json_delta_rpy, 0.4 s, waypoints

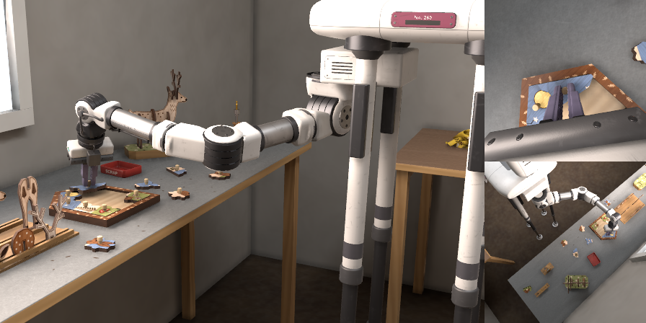R 813 296 903, 28 -21 -94, -60 -80 0, 10. Base. Camera -262 1586 1385, 42 -87 -25, -90 -43 1

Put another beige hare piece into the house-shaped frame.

{"arm": {"position": {"x": 0.8, "y": 0.8, "z": -9.1}, "grip": 0.00}, "base": {"forward": -0.1, "left": 0.7, "turn_left": 0.0}}
